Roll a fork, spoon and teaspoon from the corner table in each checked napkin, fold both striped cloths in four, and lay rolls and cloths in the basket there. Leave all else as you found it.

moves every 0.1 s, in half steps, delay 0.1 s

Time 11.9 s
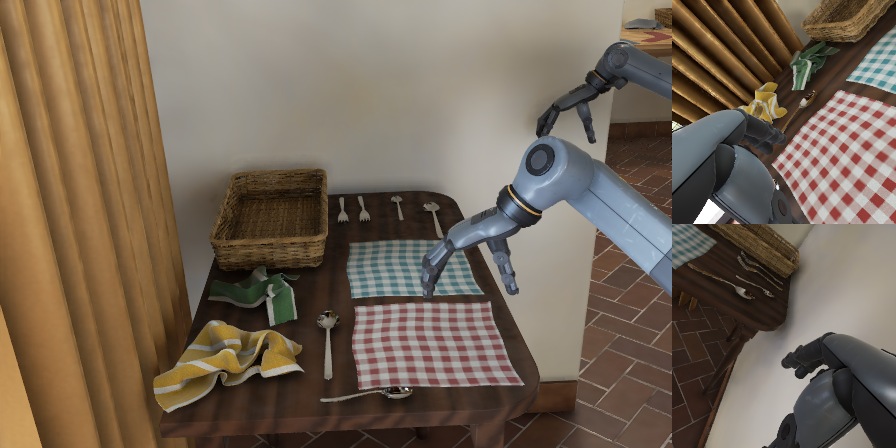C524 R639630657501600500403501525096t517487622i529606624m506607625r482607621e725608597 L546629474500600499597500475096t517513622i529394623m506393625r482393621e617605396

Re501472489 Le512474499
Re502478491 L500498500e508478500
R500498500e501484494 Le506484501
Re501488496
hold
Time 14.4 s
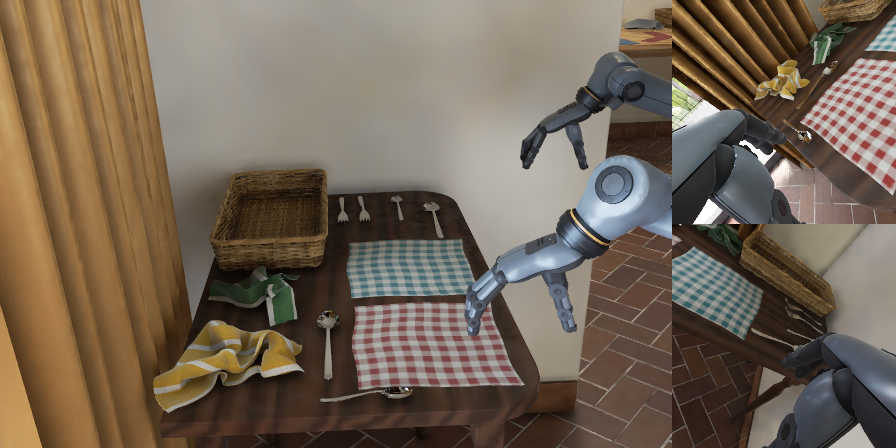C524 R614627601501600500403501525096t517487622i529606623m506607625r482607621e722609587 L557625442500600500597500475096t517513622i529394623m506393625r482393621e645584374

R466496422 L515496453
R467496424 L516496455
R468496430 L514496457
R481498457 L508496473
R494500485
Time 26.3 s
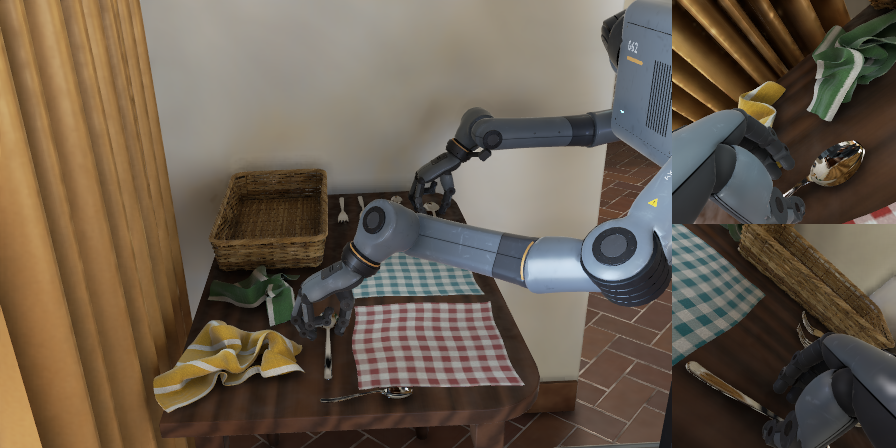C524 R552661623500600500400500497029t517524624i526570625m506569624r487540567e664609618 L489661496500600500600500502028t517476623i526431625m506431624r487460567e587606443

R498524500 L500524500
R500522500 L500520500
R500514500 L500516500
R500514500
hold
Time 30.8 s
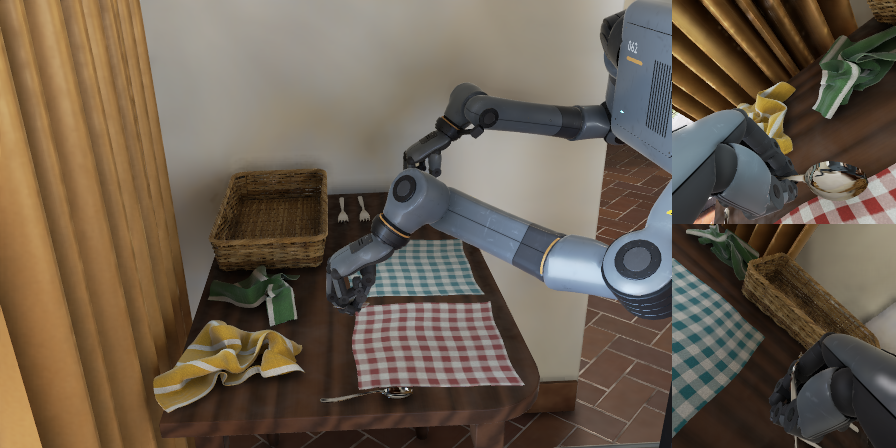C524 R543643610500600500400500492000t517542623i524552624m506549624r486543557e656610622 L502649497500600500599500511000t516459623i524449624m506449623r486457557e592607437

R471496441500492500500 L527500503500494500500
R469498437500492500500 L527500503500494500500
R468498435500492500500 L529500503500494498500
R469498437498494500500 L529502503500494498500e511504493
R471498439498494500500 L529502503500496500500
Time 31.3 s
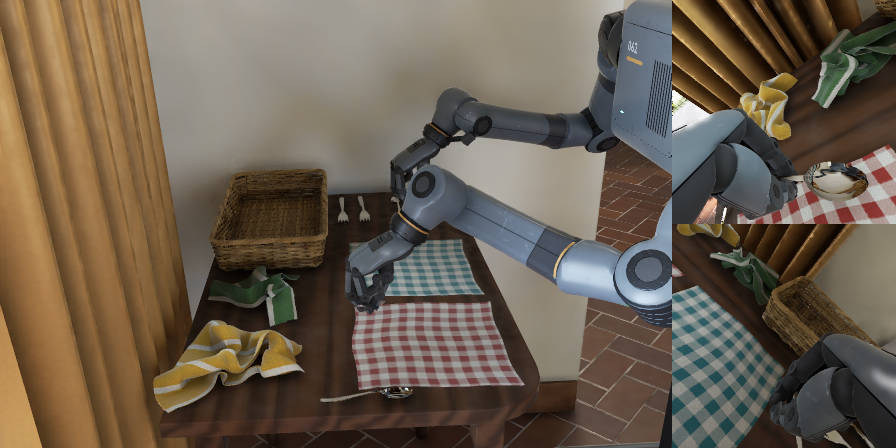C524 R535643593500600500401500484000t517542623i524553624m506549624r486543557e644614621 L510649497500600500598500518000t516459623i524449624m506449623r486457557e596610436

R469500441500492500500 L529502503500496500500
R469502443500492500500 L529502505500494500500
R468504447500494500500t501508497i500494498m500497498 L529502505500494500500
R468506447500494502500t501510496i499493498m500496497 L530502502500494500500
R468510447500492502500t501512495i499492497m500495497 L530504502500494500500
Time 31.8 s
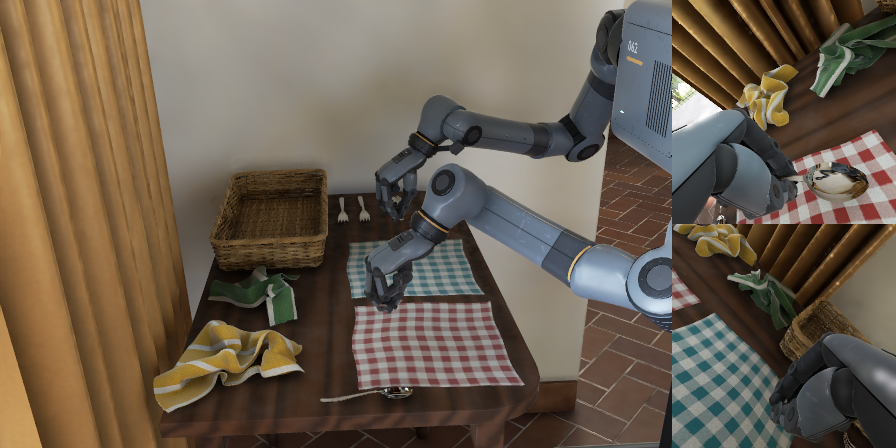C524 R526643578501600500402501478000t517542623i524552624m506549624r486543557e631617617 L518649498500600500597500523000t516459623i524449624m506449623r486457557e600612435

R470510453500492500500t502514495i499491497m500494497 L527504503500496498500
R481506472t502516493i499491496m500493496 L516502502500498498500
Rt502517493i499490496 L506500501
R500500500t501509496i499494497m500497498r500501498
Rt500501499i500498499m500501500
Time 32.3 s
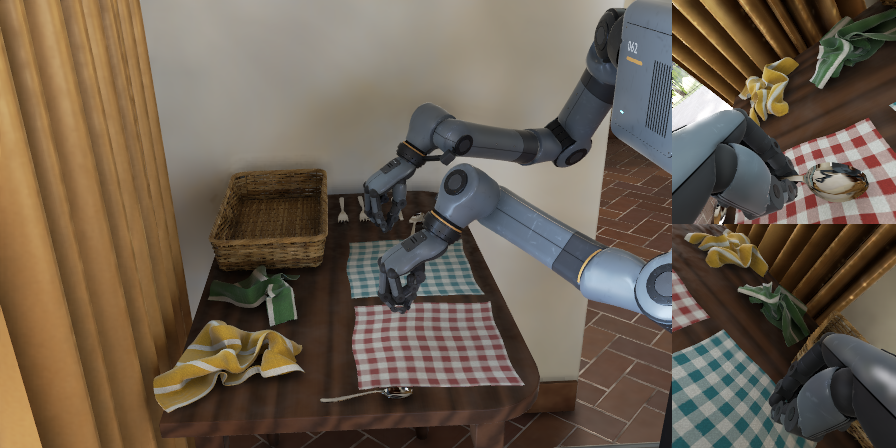C524 R521645570500600501403501474000t517543622i524552624m506548623r486543556e622618613 L522650498500600500597500526000t516459623i524449624m506449623r486457557e603614435

Rt500498500i500499500m500502501r500500499
Rt500493501i501508502m500500499
Rt500482503i502520504m500491486r500499502
Rt497464503i503536503m500489467r500499505
Rt500458500i504542498m500496459r500497507
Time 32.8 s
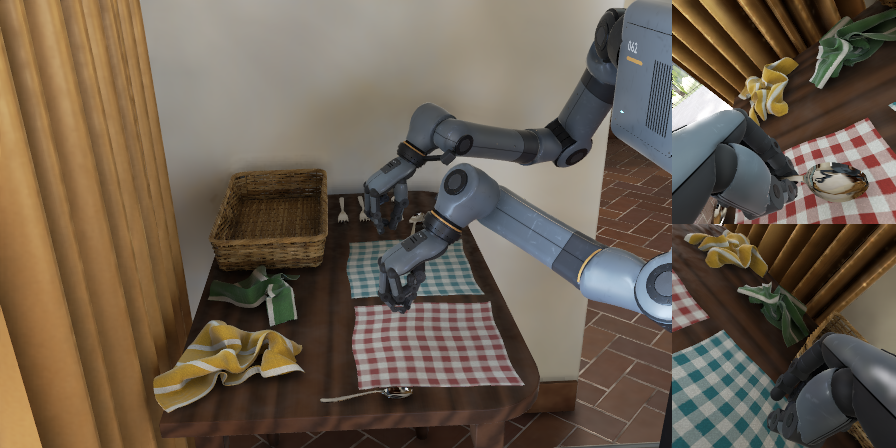C524 R521645570500600500403500474009t517529625i525567628m506543614r486543556e623618613 L522650499500600500597500525000t516459623i524449624m506449623r486457557e603614435

Rt501467497i503531495m500504470r500499506 L500500500
Rt502479496r500500506
Rm500502495r500499505
Rt500496499 Li500504499
hold
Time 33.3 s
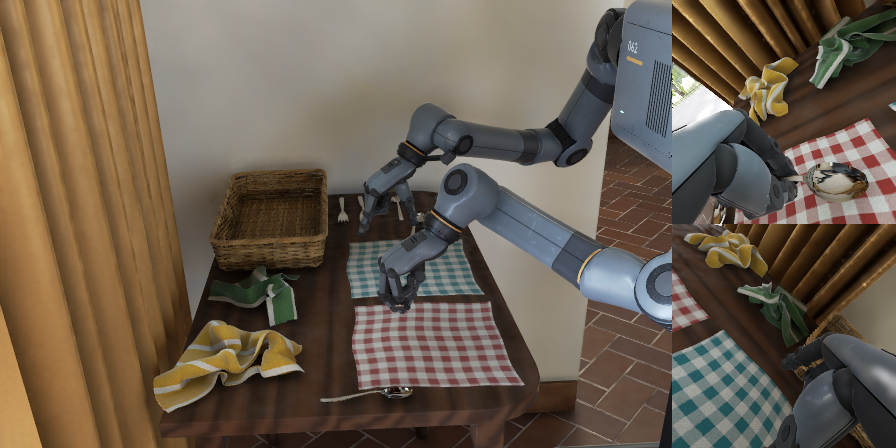C524 R521645570500600500403500474070t517488622i529604624m506544575r487540566e623618613 L522650499500600500597500525000t516459623i524449624m506449623r486457557e603614435

hold
R510500521500508500500t500503501i500497501 L500504500500496500500
R521500540500516500500t500508502i499491501 L500510500500494500500i500505498
R524502548500518500500t500513502i499488501 L502512502500494502500
R522502548500516500500t500511501i499489499 L502510500500494502500
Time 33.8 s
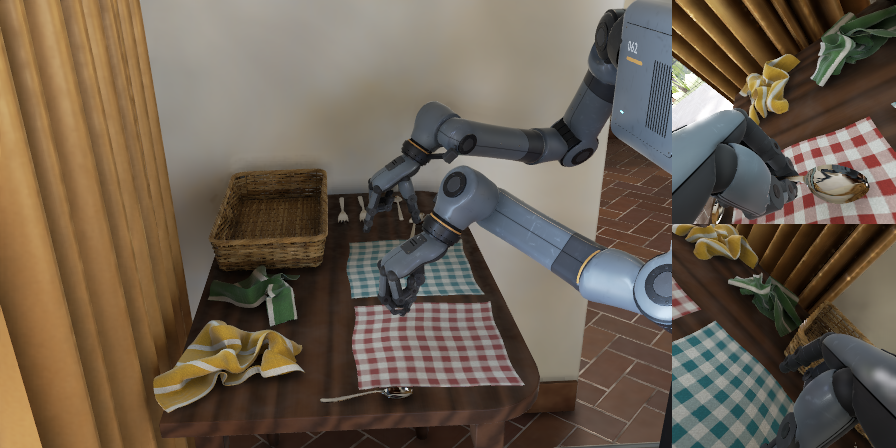C524 R524645575500600500402500481061t517493624i528597626m506544575r487540567e626618614 L522652499500600500596500528000t516459623i524449625m506449623r486457557e603614436

R521502544500516500500t500510497i499490493 L502512500500494500500
R521502544500518500500t500509492i499489487 L500512500500494500500
R521504544500518500500t500510486i499489486 L500512500500494500500
R521506542500516500500t500510487i499490491 L500510500500496500500
R519506542500516500500t500510491i499490496 L502510498
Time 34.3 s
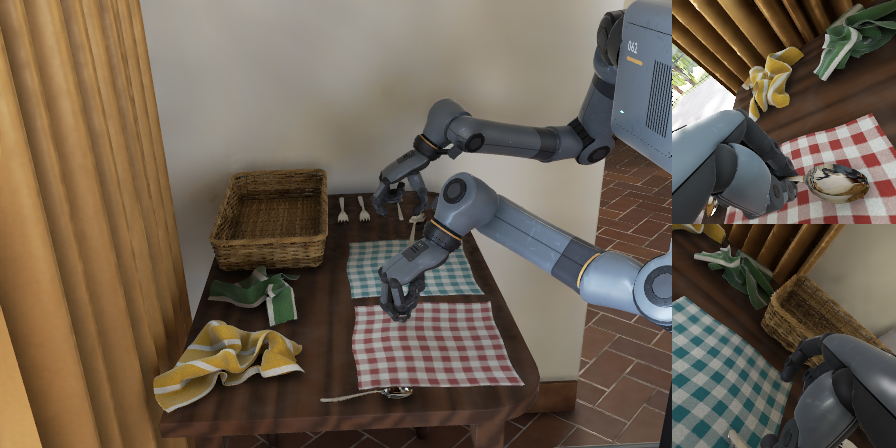C524 R530646588500600500400500498032t517512614i527577611m506544575r487540567e636618615 L522655499500600500594500533000t516459623i524449625m506449623r486457557e604615438

R519506540500518500500t500511496i500494499 L502512498
R519506538500518500500i500495500 L500512498e498498496
R519508538502516500500t500503500i500495500 L500510498
R519514538502512500500 L500510496
R519518538500510500500t500501500 L502512496
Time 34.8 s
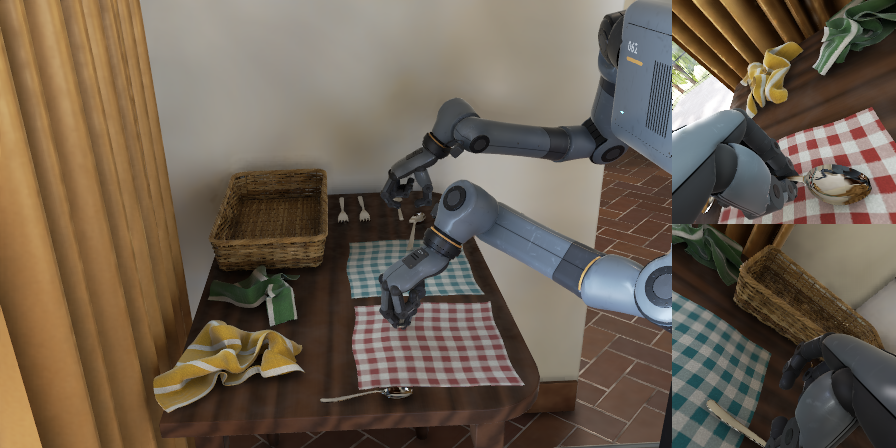C524 R535648599500600500401500513016t517523608i526567609m506544575r487540567e644618615 L522658498500600500594500534000t516459623i524449625m506449623r486457557e604615437

R516524536500510500500t500503500 L502510496
R516530534500510500500t500504500 L500510496
R516534534500510500500t500501499i500498499 L499512494
R516534532500508500500t500503498i499495498m500500498r500500498 L499510494
R510522519500506500500t500501500i500501500m500501500r500501500 L500506496t502493498m500502500
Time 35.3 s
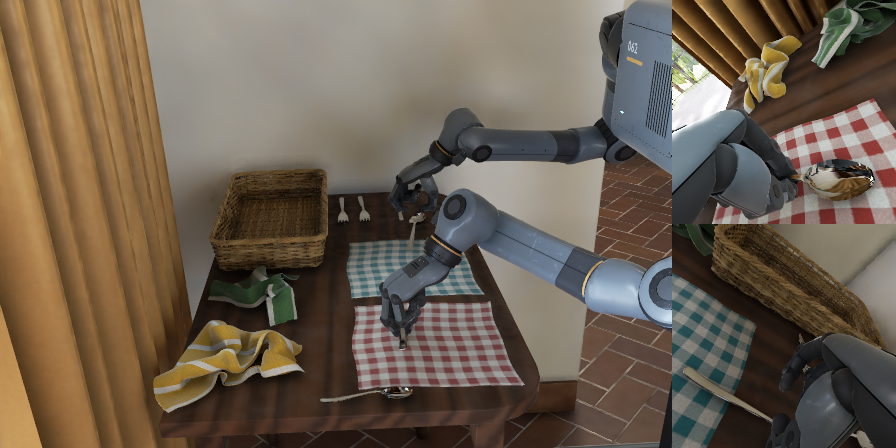C524 R539656609500600500403500522011t518526607i526564609m506544575r487540567e651617614 L522661497500600500594500534000t516459623i524449625m506449623r486457557e605616437

R503506506i500502501m500500501 Li500505498
Rm500500501r500500501 Lt502492497i500506498
Lm500503499
R500500500 Lt502491497i499507498
R496504504500496500500 L502500502500498500500
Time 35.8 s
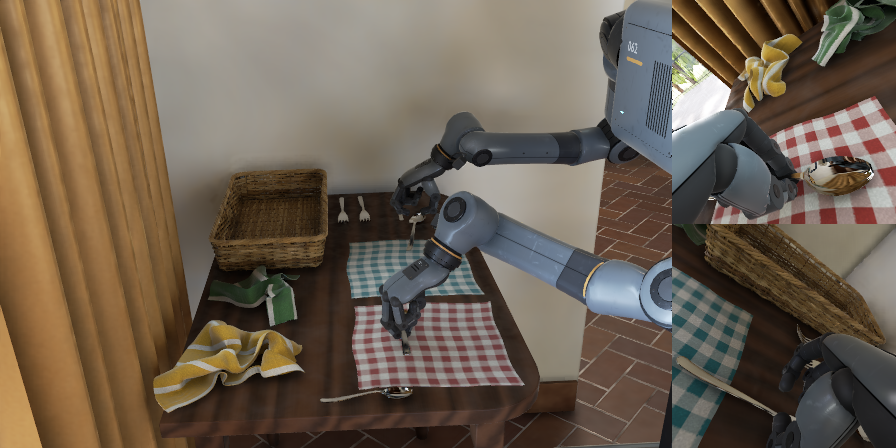C524 R540658610500600500403500524011t517527608i526565609m506544575r487540567e653617613 L522662496500600500594500534000t516459623i524449625m506450623r486457557e606616436

R491510507500492500500 L502500502500496500500m500503498
R491512507500492500500 L502502500500494500500t502489496i499508497
R493514507500492500500 L502502500500494500500t502488496m500503498
R496514504500492500500 L502502500500496500500m500503499
R498514500500494500500 L502502500500496500500t502487495i499508496m500504498
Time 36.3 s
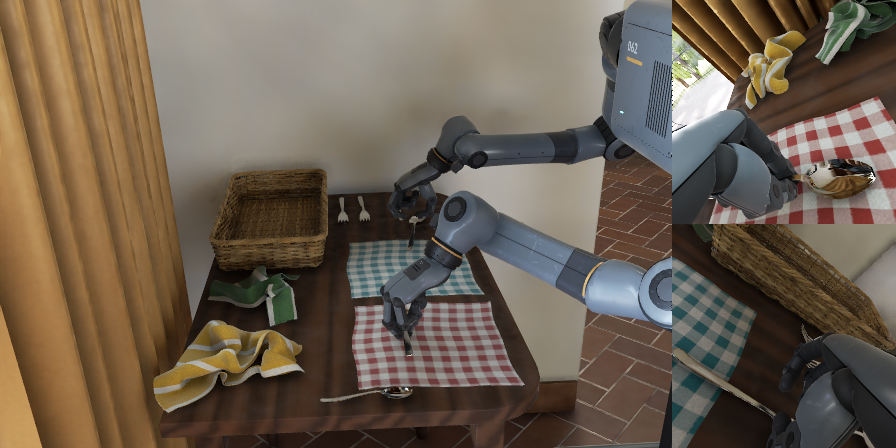C524 R538661612500600500402500518011t517527608i526565609m506544575r487540567e651616615 L523662497500600500593500538000t516459623i524450625m506451623r486457557e606616438

R500514500 L502502500500496500500t502486495
R500516500 L502500500500496500500i499509497
R500516500 L502500500500496500500t503486495m500505498
R500516500 L502502500500496500500
Lt503486494i499510496
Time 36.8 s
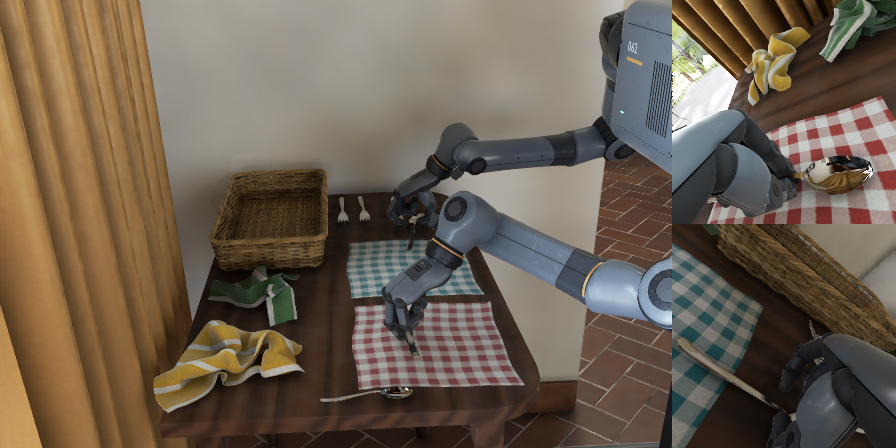C524 R538665612500600500401500516011t517527608i526565609m506544575r487540567e651617615 L523662497500600500591500541000t516458623i524449625m506451623r486457557e606617439

L500500500500498500500t503485494i499511496m500505497
hold
Lt503484494m500506497
hold
R502506500 Lt503483493
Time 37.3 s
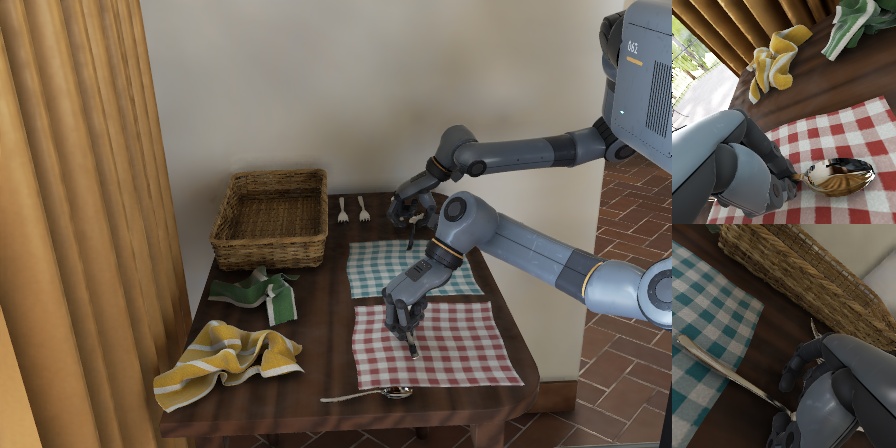C524 R538666612500600500401500516011t517527608i526565609m506544575r487540567e651617615 L523663497500600500591500542000t516458623i524450625m506451623r486457557e606617439

R502510500 Lt503482493i499511496
Li499512495m500506496
R500502500 Lt504481492m500507496
Lt504480492
hold
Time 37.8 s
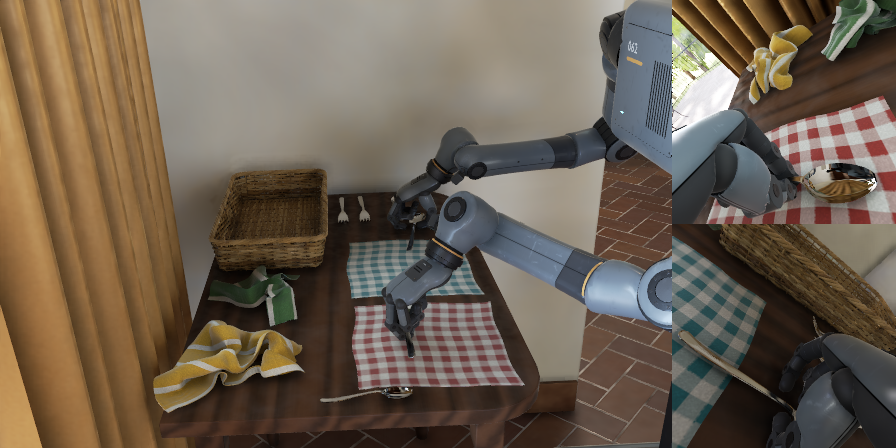C524 R538667612500600500401500516011t517527608i526565609m506544575r487540567e652617614 L523663497500600500591500542000t515459623i524451624m506452623r486457557e606617439

Rt500503500i500497500 Lt503485495i499509497m500505498
Rt500505500i500495500 Lt501495498i500503499m500502499
Ri500495500 L500498500t500501500i500499500m500499500
Ri500495500 Li500499501
Ri500495500 Lt500502500m500498500
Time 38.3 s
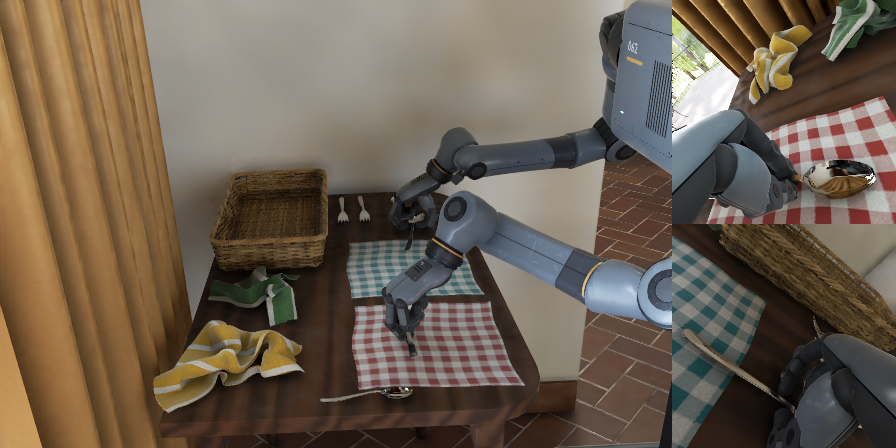C524 R538667612500600500401500516004t517531608i525560609m506544575r487540567e652617614 L523662497500600500591500542000t515460623i524449625m506451623r486457557e606617439

Rt500501500i500495500 Lt500507500i501491500m500492500r500502504
Rt500503500i500495500 Lt501512500i501486500m500486501r500502506
Rt500504500i500495500 Lt501512500i501486500m500486501r500502507
Rt500504500i500496500 Li501491499r500501505
Rt500500499i500499500 Lr500500504
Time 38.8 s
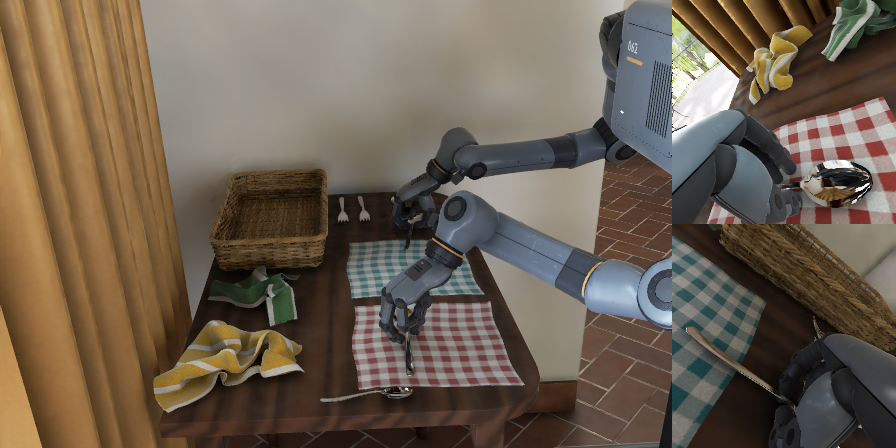C524 R538667612500600500401500516000t517535608i524553609m506544575r487540567e652617614 L523662497500600500591500542020t516472623i525435625m506436624r487460563e606617439

Rt500501498i500498498m500500499r500500499 Lt501500500
Rt500504498i499495497m500500497r500500497 Lt500499500
hold
Ri500497499m500500497r500500497
Rt501503499i500498499m500500497r500500497
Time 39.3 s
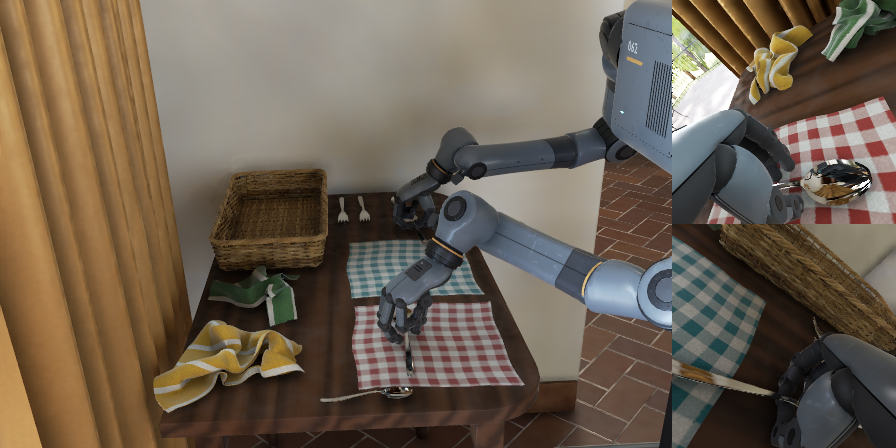C524 R538667612500600500401500516000t517537606i524549608m506544572r487540564e652617614 L523662497500600500591500542023t517473623i525433624m506434624r487459566e606617439

Rm500500497r500500497
Rm500500497r500500497
Rm500500497r500500497
Rm500500497r500501498
hold
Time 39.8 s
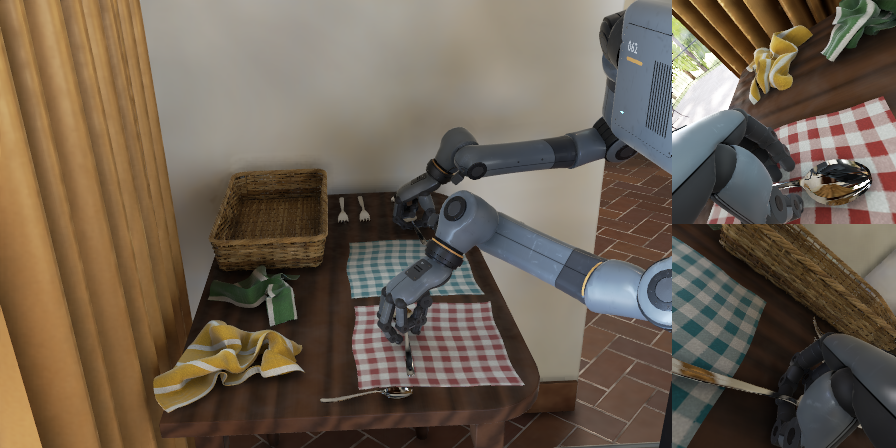C524 R538667612500600500401500516000t517538607i524549608m506544567r487540559e652617614 L523662497500600500591500542023t516473623i525433624m506434624r487459566e606617439

Rt500499500i500503500m500500501r500500501
Rt500493501i501511501m500500506r500499505
Rt500489501i502516501m500500506r500499506
Ri501513501m500500506r500500506
Rm500500504
Rt500498500i500503500
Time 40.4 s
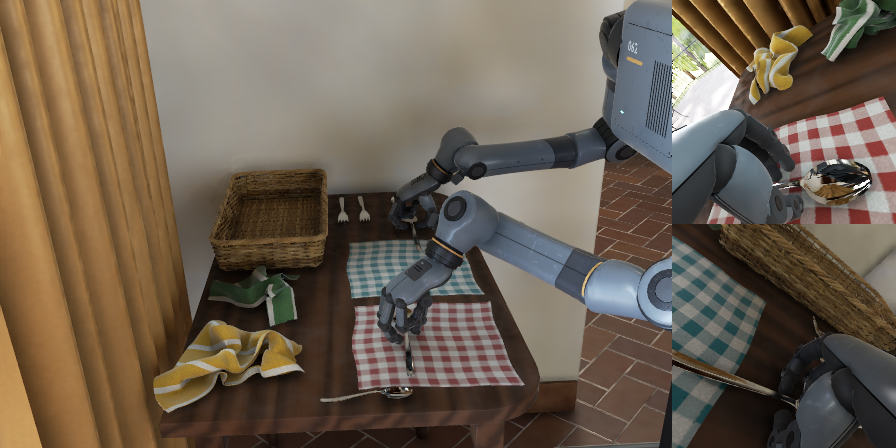C524 R538667612500600500401500516009t517528607i525564609m506544573r487540565e652617614 L523662497500600500591500542023t516473623i525433624m506434624r487459566e606617439

Rt500499500
hold
hold
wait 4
R500490498 L500482500
R500478498 L500464498500502500500
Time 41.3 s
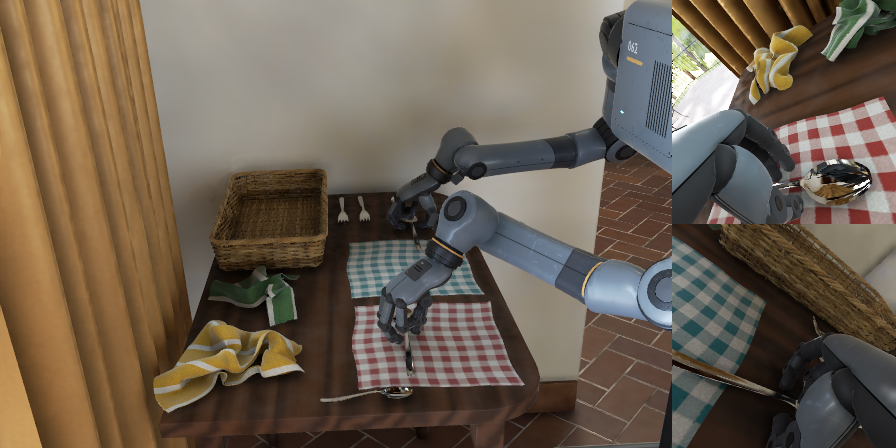C524 R538667612500600500401500516012t517526607i526567609m506544575r487540567e652617614 L523662497500600500591500542023t516473623i525433624m506434624r487459566e606617439

R500474500 L497462494500512500500
R500476500500502500500 L495468491500522500500e494480468
R500476500 L492472481500528500500
R500474500 L491476473500530500500
R500474500 L488480463500530498500
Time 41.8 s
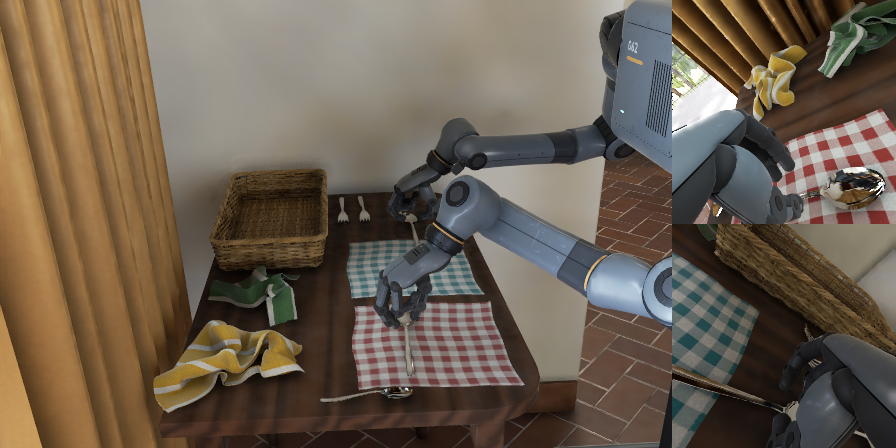C524 R538661612500600500401500517012t517526607i526567609m506544575r487540567e651616615 L522653494500600500596500529023t516473623i525433624m506434624r487459566e605613433

R500476500500502500500 L487484459500526500500
R500486500 L493490475500516500500
hold
L498500500
hold
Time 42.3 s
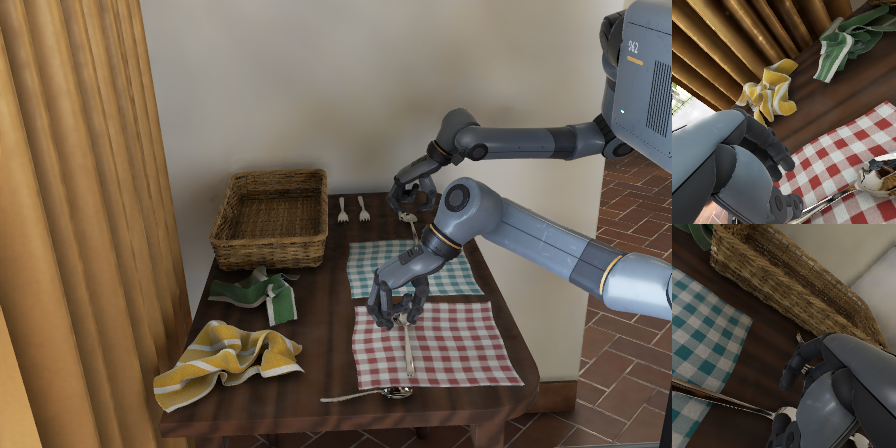C524 R538656612500600500402500518012t517526607i526567609m506544575r487540567e651616616 L520650487500600500599500510023t516473623i525433624m506434624r487459566e607609424

hold
Rt500497504i500504506
Rt499487512i501516514
Rt499474515i502529514
Rt500469510i502528508
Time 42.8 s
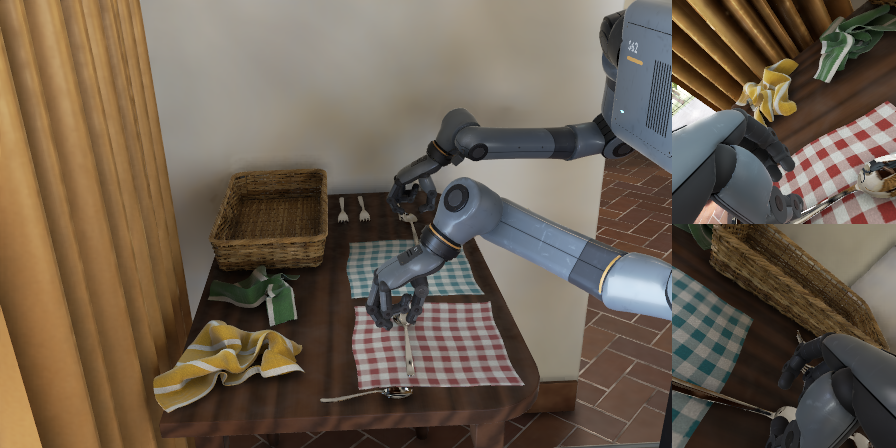C524 R538656612500600500402500517027t516518616i527579621m506544575r487540567e651616616 L520650487500600500599500510023t516473623i525433624m506434624r487459566e607609424

Rt501476503i502520501
Ri501509498
Rt500494499
Rt500497499
hold
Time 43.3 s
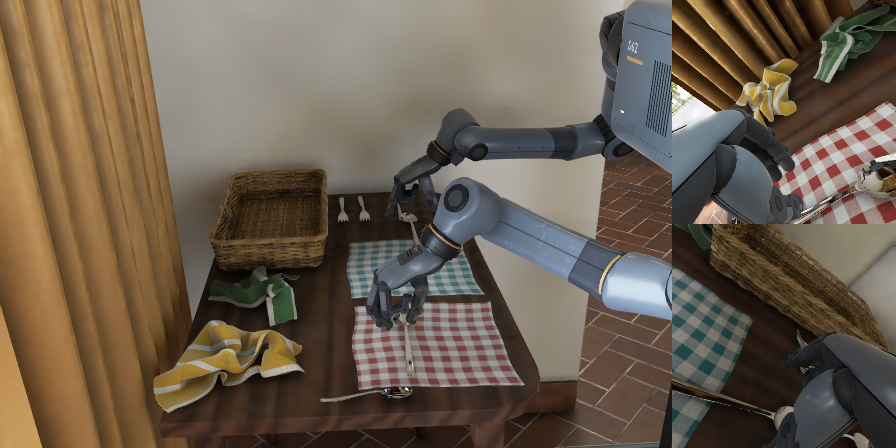C524 R538656612500600500402500517068t517488622i529602625m506544575r487540567e651616616 L520650487500600500599500510023t516473623i525433624m506434624r487459566e607609424

Lt500504501i500495502m500503498
Lt500516502i502482503m500515486
Lt501527501i503470501m500522468
Lt501533498i503471498m500516463
Lt500524497i502480497m500506472
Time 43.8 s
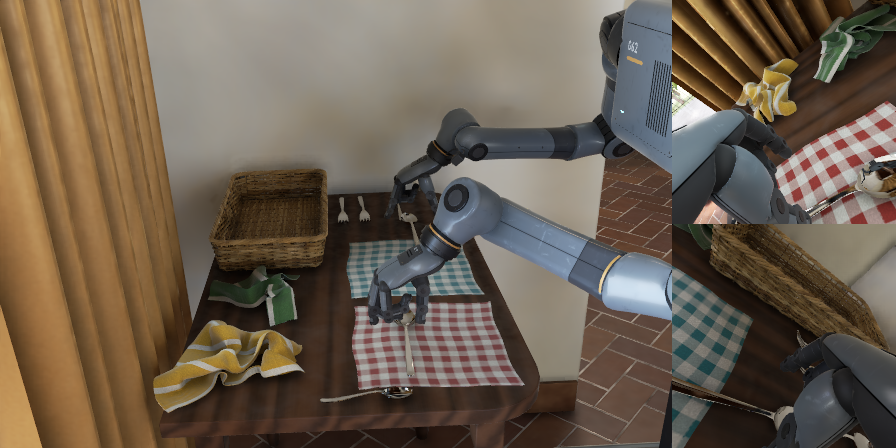C524 R538656612500600500402500517069t517487622i529601625m506544575r487540567e651616616 L520650487500600500599500510053t517499625i528404626m506456593r487459566e607609424

Lt500514497m500501486
Lm500502494
Lm500500495
Rt500504501i500499500 L500500498500502500500t500498501i500503501
Rt500509502i499494500 L497500488500514500500t500492502i499508501
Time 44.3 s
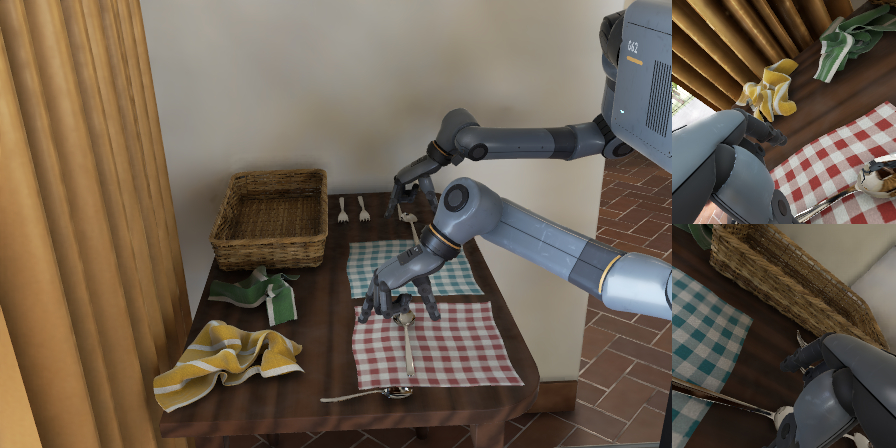C524 R538656612500600500402500517069t517487622i529601625m506544575r487540567e651616616 L520650487500600500599500510070t517513622i529396624m506457576r487459566e607609424

Rt500514502i499491500 L491500477500524500500t500489502i499511501
R500502498t500512501i499492499 L489500471500528500500t500489501i499510500
Ri499492499 L489500471500530500500t500489500
R500502500500502500500i499490499 L491500473502530500500t500490500i500506499
R500502500t500504499i499489500 L491500473500530500500t499490499i499508499
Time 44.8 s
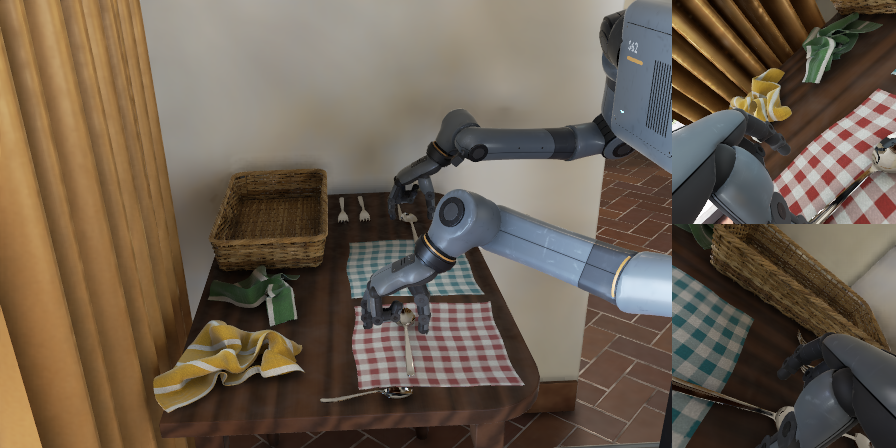C524 R538657612500600500402500518046t517503625i527587625m506544575r487540567e651616616 L517650481500600500599500486047t517497624i527411626m506456575r487459566e608603418

R502504498t500508499i499488500 L489500473500530500500t499490500i499509500
Rt500510499i499488500 L489500473500530500500t500490500i499511500
R500502500t500509500i499488500 L489500473500530500500t500491500i499512500
R500502500t500510500i500495500 L489500473500530500500t500493500i499512500
R500502500500502500500t500509500i500496500 L489500473502528500500t500493500i499506500
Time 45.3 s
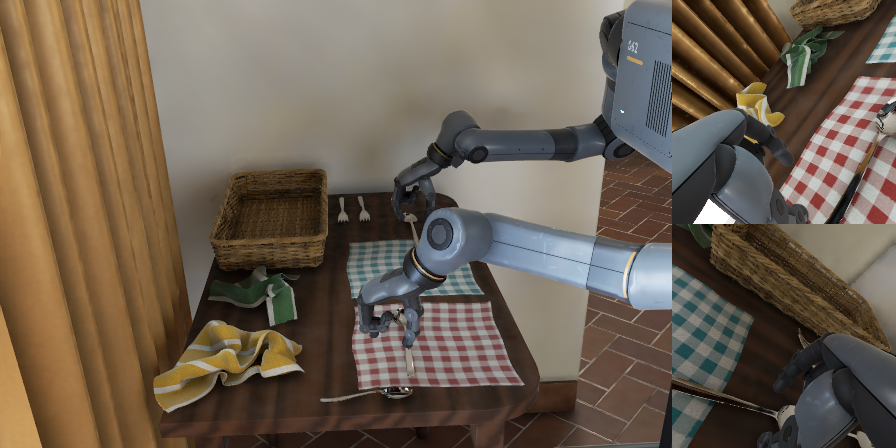C524 R538657611500600500402500518026t517514624i525568625m506544575r487540567e651616616 L514651474500600499591499458024t517482624i526427625m506456575r487459566e608595410

R500502500t500510500 L489500473502528500500t500498500
R500502498t500499500i500497500 L489502475500530500500t500497499i499507498m500500498r500500499
R500504498t500503499i499493498m500500498r500500498 L489502475500530500500t500499500i500503500m500500499r500500501
Rt500504500i500499500m500501500r500499500 L489500473500530500500t500496500i500501500r500500501
R500502500500502500500i500502500m500500501r500500501 L487500475500530500500t500500501m500500501
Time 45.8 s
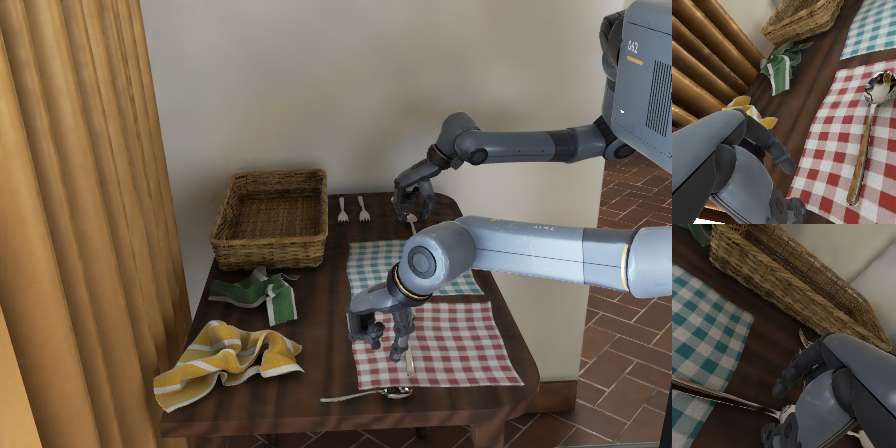C524 R538658611500600500402500519013t517523623i525562624m506544574r487540566e651616615 L511651466500600500573500432014t517476624i525435625m506456574r487459567e604584406

R500502500t500501500i500503501m500500501r500500501 L489502475498530500500t501495499i500504499m500500499r500500499
R500502500t500503499i500497499m500500499r500500499 L489504477498530500500t500498500i500499500m500500501r500501500
R502502500t500501500i500501500m500500499r500501500 L489510477500530500500t500498500i500499500
R502504500t500504500i500498500r500500499 L489520477500530500500m500500501
R500502500500502500500t500506499i500496499m500500497r500500497 L489530477500530500500e474506519
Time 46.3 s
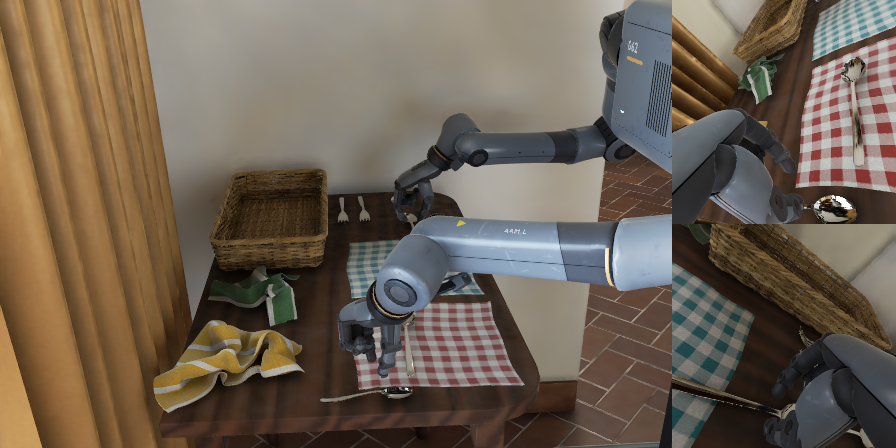C524 R539659611500600500402500520011t517527623i525564624m506544574r487541566e651617614 L508653461500600500553500415011t517473624i525435625m506456575r487460567e600582408

R500502500t499500500i500501500m500500501r500500501 L490534479500528500500r500499500
L493522489498516500500
Rt500497501r500500502 L498508496498506500500
hold
L502498500
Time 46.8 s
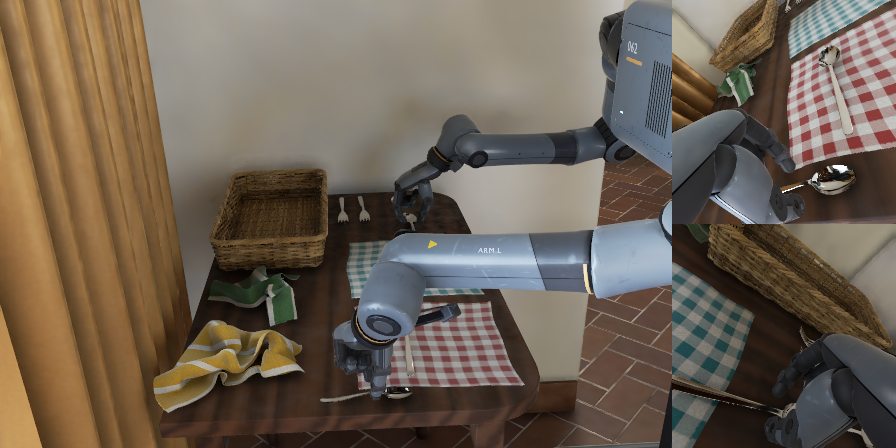C524 R538659611500600500402500521010t517528623i525565624m506544575r487540567e651617614 L506658457500600500539500408011t517473624i525434625m506456575r487459567e594584412

hold
hold
hold
hold
R498504500500502500500 L500506502
R494510503500504500500 L501512506500502500500
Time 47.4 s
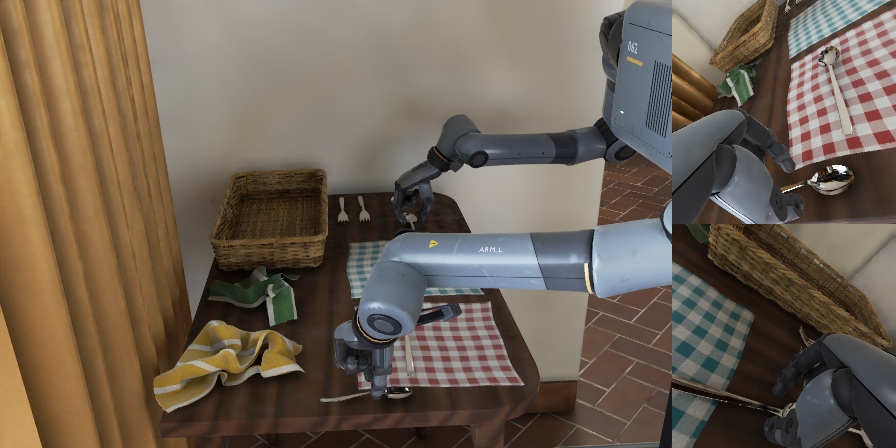C524 R538659611500600500402500521011t517527624i525565624m506544575r487540567e651617614 L507658457500600500539500408011t517473624i525434625m506456575r487459567e595584412

R495512505500506500500 L503516508500504500500
R495512505500506500500 L503516506500504500500
R496512502500504500500 L503516506
R496512502500504500500 L501514506500502500500
hold
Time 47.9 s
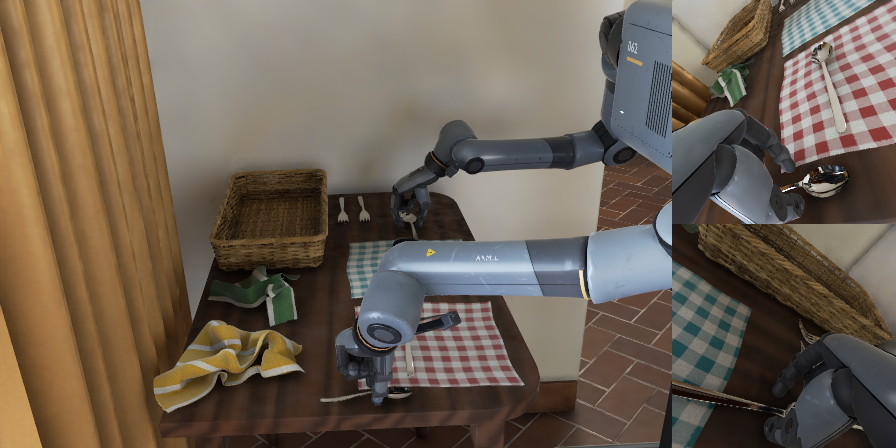C524 R537663612500600500403500526011t517527624i525565624m506544575r487540567e650618612 L507663459500600500537500407011t517473624i525434625m506456575r487459567e594586414

hold
hold
Rt500506500i500497501 Lt500494500i500504501
hold
Rt500506500i500495500 Lt500494500i500505500
Rt500505500i499493500 Lt500495500i499507500
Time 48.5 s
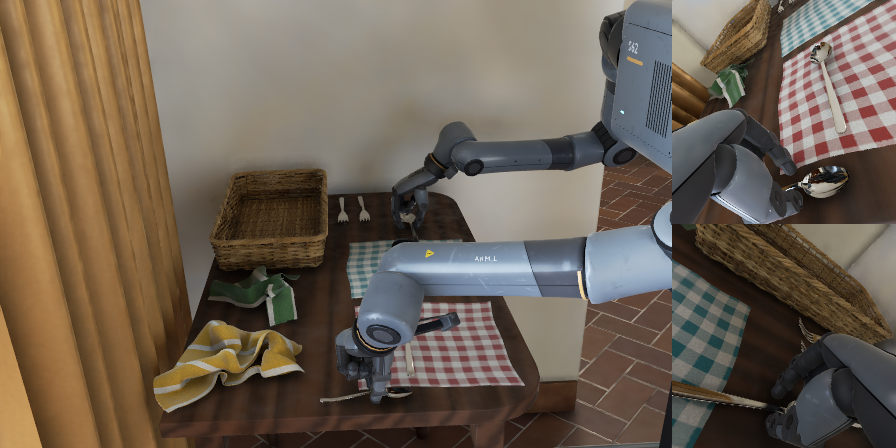C524 R537663612500600500404500526005t517532624i525563625m506544575r487540567e650619612 L507663459500600500536500407005t517469624i525438626m506456575r487459567e594587414

Rt500505500i500494500 Lt500495500i500507500
Rt500505500i500493500 Lt500495500i499507500
Rt500505500i499493500 L502504498t500495500i499508499
Rt500505500 Lt500494500i499508498
Rt500505498i499493497m500500499r500500499 Lt500495498
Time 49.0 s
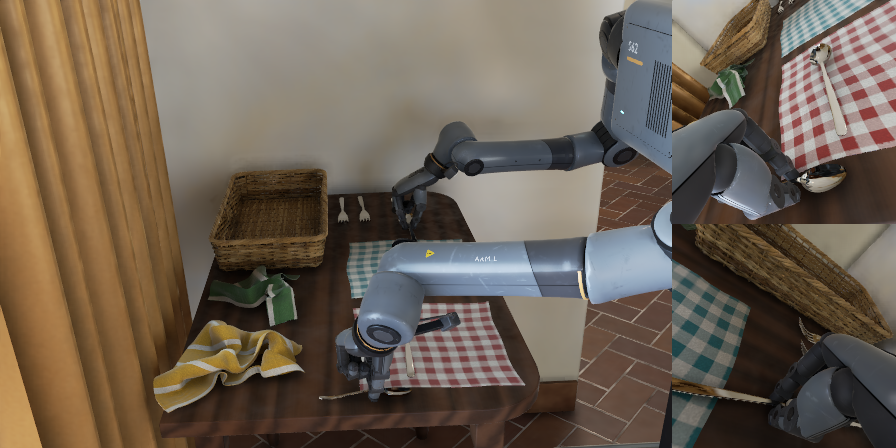C524 R537663612500600500404500526000t517538624i524554626m506544575r487540567e650619612 L507663459500600500536500407000t517463624i524446626m506456575r487459567e594587414

Rt501511495i499488494m500500497r500500497 Lt501488496i499514495m500500497r500500497
Rt503517493i499486493 Lt502482493i498519492
Rm500500497r500500497 Li499519492m500500497r500500497
Rt503512496i499489495m500500497r500500497 Lm500500497r500500497
Rm500500497r500500497 Lm500500497r500500497
